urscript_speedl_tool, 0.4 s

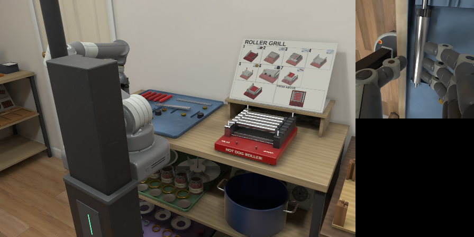R -339 540 1470, -14 96 -23, 52 27 81, 26, tips 0 -26 176, 30 24 178, 0 24 178, -30 24 178. Base. Camera 620, -2 39 92, 100 5 0

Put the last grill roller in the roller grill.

speedl(in_tool([0.001, 0.024, 0.078, 0.00, 0.01, 0.02]), a=5)
rq_move(210)
set_thumb([0.000, 0.000, 0.000])
set_index([0.000, 0.000, 0.000])
set_middle([0.000, 0.000, 0.000])
set_ring([0.000, 0.000, 0.000])
set_base([0.000, 0.000, 0.000])
